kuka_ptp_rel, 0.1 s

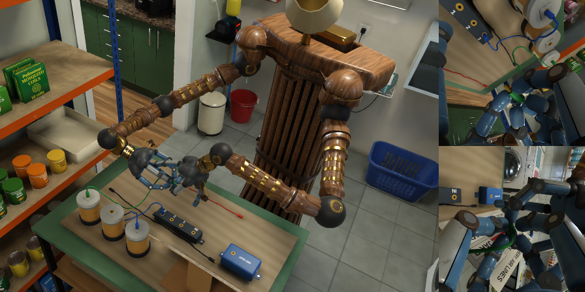R joints 31 61 -59 72 117 -98 -31, 701 -40 323, -43 80 -42, 48 60 64, 22, tips 0 -20 176, 21 0 175, 0 21 175, -20 0 175. L joints 40 73 -81 114 73 -69 -81, 692 -25 302, 28 -53 -80, 88 47 0, 8, tips 0 13 162, 116 0 177, 1 -14 162, -116 0 177. Torso joints 440. Base. Camera 1339 731 1364, -58 -50 -65, -71 69 11

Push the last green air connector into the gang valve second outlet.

R: GRIP(24.9)
R: SET_thumb({thumb_x 0.0, thumb_y 1.5, thumb_z 0.4})
R: SET_index({index_x -1.0, index_y 0.0, index_z -0.1})
R: SET_middle({middle_x 0.0, middle_y -2.7, middle_z 0.7})
R: SET_ring({ring_x 1.3, ring_y 0.0, ring_z -0.1})
L: GRIP(0.0)
